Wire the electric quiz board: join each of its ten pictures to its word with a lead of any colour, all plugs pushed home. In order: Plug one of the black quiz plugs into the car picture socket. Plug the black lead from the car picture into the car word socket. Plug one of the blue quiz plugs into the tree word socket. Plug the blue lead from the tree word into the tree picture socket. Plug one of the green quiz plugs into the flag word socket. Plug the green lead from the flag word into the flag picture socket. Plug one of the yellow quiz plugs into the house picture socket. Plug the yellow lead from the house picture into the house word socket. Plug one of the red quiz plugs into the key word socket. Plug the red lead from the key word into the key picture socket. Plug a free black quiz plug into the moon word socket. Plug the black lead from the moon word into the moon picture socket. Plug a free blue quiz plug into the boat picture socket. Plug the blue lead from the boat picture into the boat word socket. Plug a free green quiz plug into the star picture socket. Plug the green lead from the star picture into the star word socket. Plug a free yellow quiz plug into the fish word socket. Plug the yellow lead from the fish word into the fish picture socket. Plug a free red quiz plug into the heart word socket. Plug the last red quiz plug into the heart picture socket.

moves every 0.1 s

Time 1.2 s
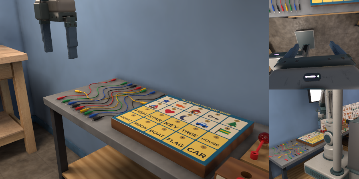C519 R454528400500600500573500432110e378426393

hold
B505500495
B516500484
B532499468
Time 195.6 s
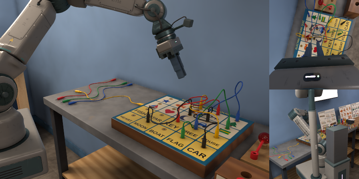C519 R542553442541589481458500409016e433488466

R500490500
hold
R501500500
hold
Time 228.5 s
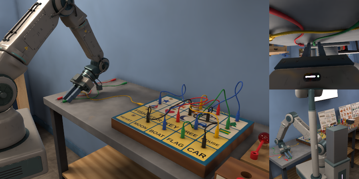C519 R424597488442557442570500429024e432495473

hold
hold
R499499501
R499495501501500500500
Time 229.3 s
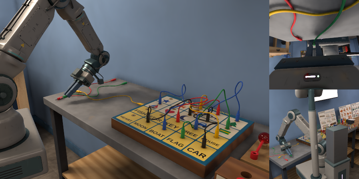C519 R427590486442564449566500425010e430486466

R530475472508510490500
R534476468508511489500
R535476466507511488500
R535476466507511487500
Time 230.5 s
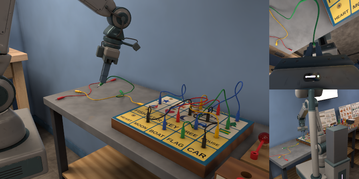C519 R474564456475597494524500403010e418465426

R547497511502512485500
R547498512502512485500
R547499513501511485500
R546498513501511485500
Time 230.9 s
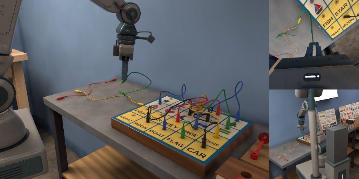C519 R494563461495600499507500400010e423467430

R546498513500511485500e510508517
R547499513500511485500
R546499514499511485500
R546499513498511485500
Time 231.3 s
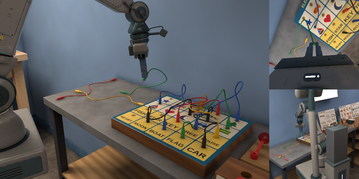C519 R513562466516599498490500400010e428471437

R545500514497511485500
R545503514497512485500
R541508513496512485500
R534514512496511485500
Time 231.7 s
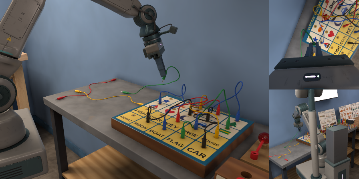C519 R532563472535593490473500404010e434477448

R524520510495510486500
R514524507495510488500
R506525504496508490500
R501523502497505493500
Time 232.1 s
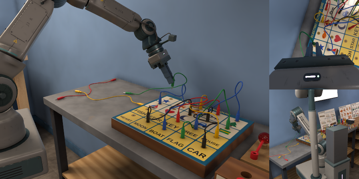C519 R539572475549584479460500408010e434486462

R499518500498503496500
R499512500
R499507500
hold
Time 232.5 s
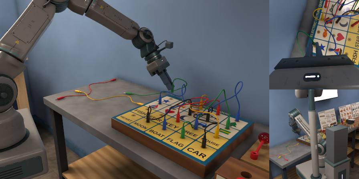C519 R539578475552582476458500409010e434489466

hold
hold
R500500500
hold
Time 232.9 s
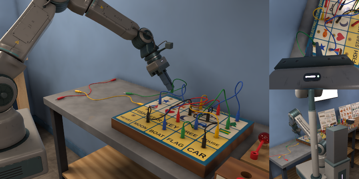C519 R539578475552582476458500409010e434489466

hold
hold
hold
hold
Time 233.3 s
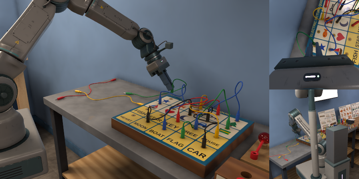C519 R539578475552582476458500409010e434489466

hold
R500503500
R499506500
R499508500
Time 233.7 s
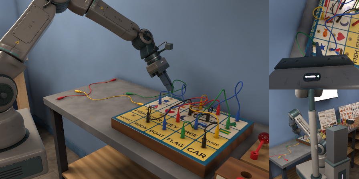C519 R538579475552582476458500409010e434489467

R499508500
R499507500
R499506500
hold
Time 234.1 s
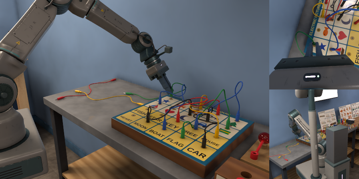C519 R538582475552582476458500409010e434491468

hold
hold
R500505500
R500508500
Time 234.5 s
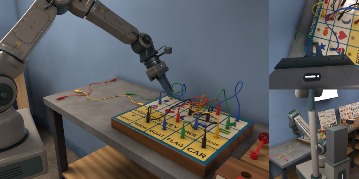C519 R538583475552582476458500409010e434491468

R500511500
R500511500
R500510500
hold
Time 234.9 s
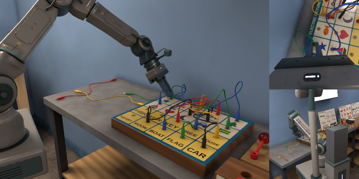C519 R538585475553582476458500409010e435492469

R500502500
R500500500
R500499500
hold
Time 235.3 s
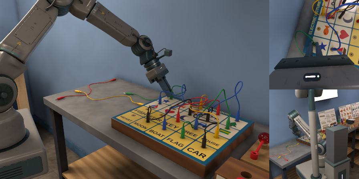C519 R538585475552582476458500409010e435492469

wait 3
R500498500
hold
hold
R500498500500500500510
R500498500500500500506
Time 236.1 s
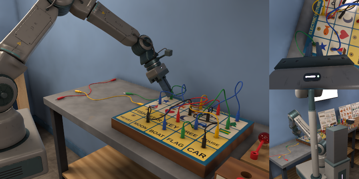C519 R538585476551582476458500409020e435492468

hold
hold
R498498501
R495493502
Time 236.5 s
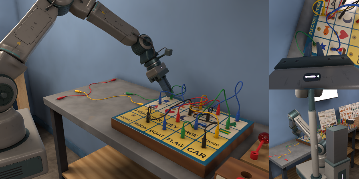C519 R538584476551582476458500409016e435491468

R491486504501500501500
R487480506501500502500
R487474506503500506500
R490469505505500511500
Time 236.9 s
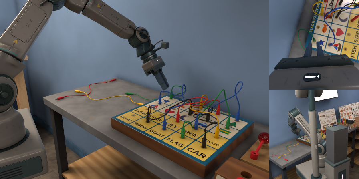C519 R533576478548585478458500409016e431486464

R495465502507500514500
R497463501508500516500
R498462501508500516500
R499462500508500516500
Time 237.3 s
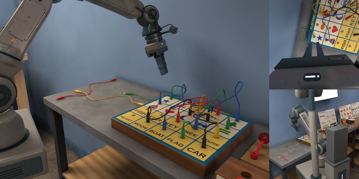C519 R531561479528595487458500409016e436481453

R499466500507500515500
R500472500506500512500
R500482500504500508500
R500492500
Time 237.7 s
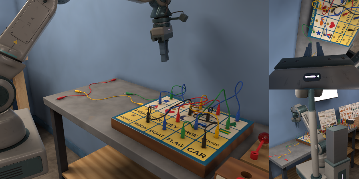C519 R531549479511599494458500409016e443483449

R500498500501500501500
hold
hold
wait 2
R500501500
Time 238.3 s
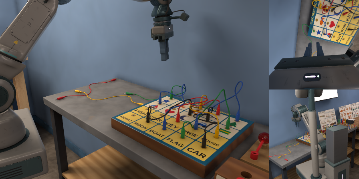C519 R531549479511599495458500409016e443483449

hold
hold
hold
R497503502501500502508
R493507506503500506500
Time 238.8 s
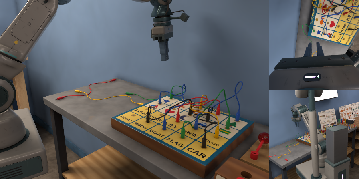C519 R531550479510599496458500409017e443483449

R487513512505499510500
R482518517506498514500
R478522519507498516500
R478523520508499517500
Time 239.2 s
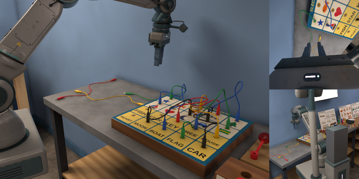C519 R523557485491600503460500408024e448486449

R478523520509499518500
R478523520509499518500
R478523520508498518500
R478523520508498517500
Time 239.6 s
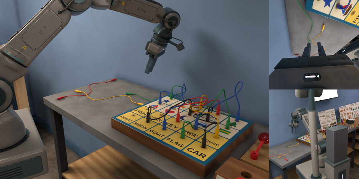C519 R514567493466593514461500408024e455493450

R478523521508499517500
R479523520508499518500
R480524519508498518500
R482524517508498518500
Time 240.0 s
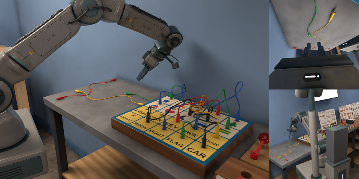C519 R504577502443579522464500407024e463502452

R483523515507499516500
R486522513506499514500
R490517510504499510500
R494511506503500506500
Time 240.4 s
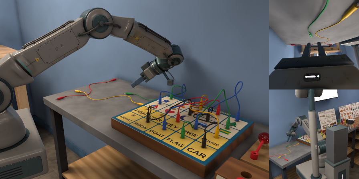C519 R498586507428564527465500406024e469513453

R496504503
R499501500500500501500
R500500500
hold
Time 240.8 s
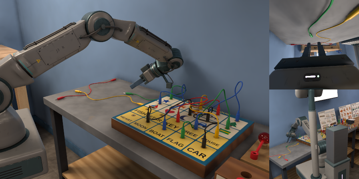C519 R497587508426561527465500406024e470514453

R499501500
R498504502
R495508505
R492513509
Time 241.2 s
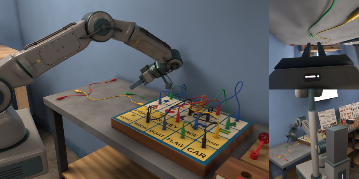C519 R496589509426561527465500406024e470514454

R491517511500499500500
R493518508
R496516504
R499511501
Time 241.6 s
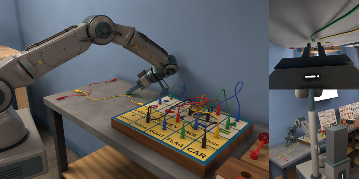C519 R493596512426561527466500406024e470518456

R500507500
R500503500
hold
hold
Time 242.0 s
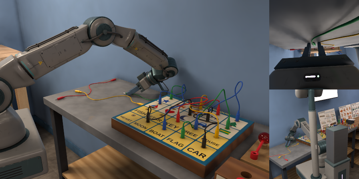C519 R493598512426561527466500406024e470519457

hold
R500501500
R500502500
hold
hold
R500502500500500500476
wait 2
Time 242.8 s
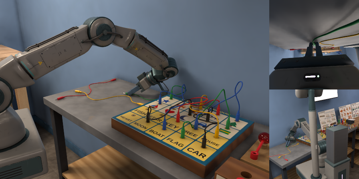C519 R493598512426561527466500406010e471519457

hold
R499500501500500499500
R499495501
R500485500499500496500
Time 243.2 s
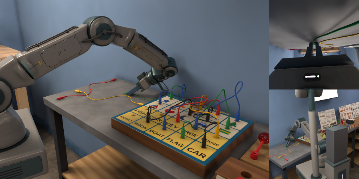C519 R493597512426562527466500406010e470518457

R502473496497500493500
R504464489496501489500e478463498
R507457483495501486500
R509453477493501484500
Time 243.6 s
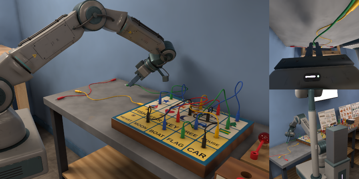C519 R495583508436573524465501406010e462504455

R511452474493501484500
R511453472493501484500
R512454471493501484500
R513461467492501484500
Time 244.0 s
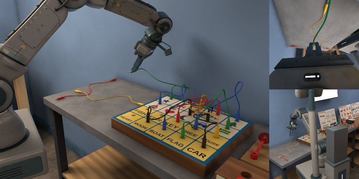C519 R500563497456588518463500407010e449487449

R515472463492501484500
R517482459493500484500
R519490455493500483500
R520495453493501483500
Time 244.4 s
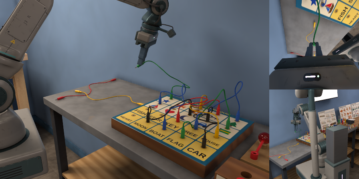C519 R508554480479597509463500407010e440478442

R520497452492501484500
R520498452492501484500
R520498453492501483500
R520498453492501483500
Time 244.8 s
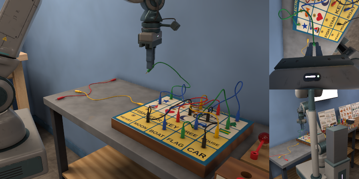C519 R517553460503600499461500408010e433472436

R519500455492501484500
R517506459493501484500
R513515467493501484500
R509525475492501483500
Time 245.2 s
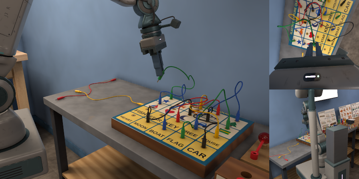C519 R524555443526596489460500408010e428469432

R506534483491502483500
R502536490492502484500
R499534496493501485500e495508531
R498529499494500487500
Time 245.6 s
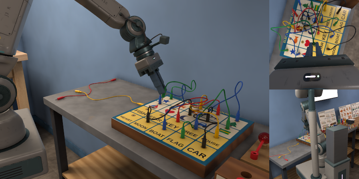C519 R526569437547585478458500409010e425470439

R498524501495500491500
R498519501497501495500
R499513500499501497500
R499507500
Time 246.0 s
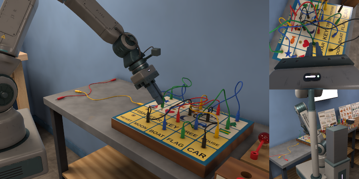C519 R525577438555579474458500409010e425475451

R500503500
hold
hold
hold
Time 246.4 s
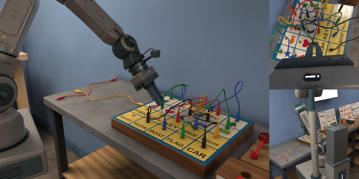C519 R525578438556579474458500409010e425475451

R499503500499500499500
R499506500498500497500
R499508501498500496500
R499508501499500497500
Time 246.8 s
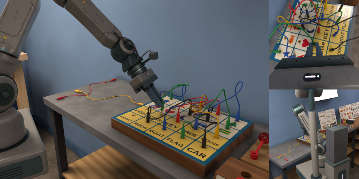C519 R525580438558577473458500409010e424478456

R500507500499500498500
R500505499
hold
R500502500
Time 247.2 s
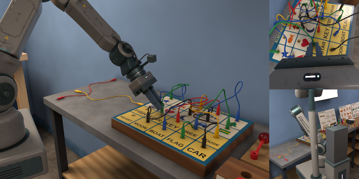C519 R525582438560575472458500409010e424480460

hold
hold
R500505500
R500509500
R500511500
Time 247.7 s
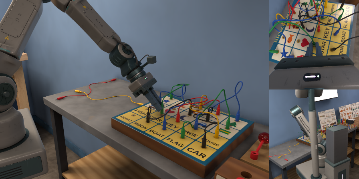C519 R525583438560575472458500409010e424481461

R500511500
R500510500
R500506500
R499502500
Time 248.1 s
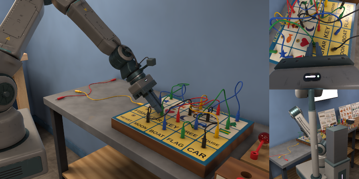C519 R525584438561574472458500409010e425482463

R499500500
hold
hold
R499499500500500501510
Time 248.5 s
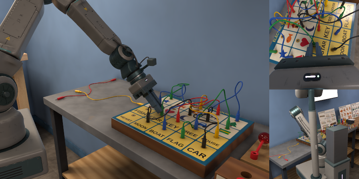C519 R525584438560575472458500409010e425482462

R499499501500500501506
hold
R500500500
R499498500
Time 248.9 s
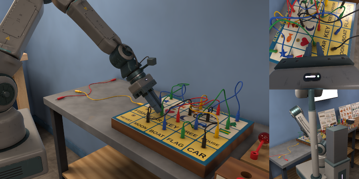C519 R525584438559575472458500409016e425481461

R495494502
R490487504501500501500
R486481507502500502500
R486476507503500506500
